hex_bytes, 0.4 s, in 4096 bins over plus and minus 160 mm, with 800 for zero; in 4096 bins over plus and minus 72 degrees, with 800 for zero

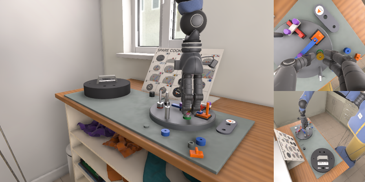R 169 204 534, 0 100 -4, -4 -4 -100, 23, tips 0 -24 177, 15 22 178, -15 22 178. Base. Camera 278, 0 27 96, 100 1 0

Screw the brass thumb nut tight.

7F580D8017FE82B34CD8D800800800800800800800800800800800800
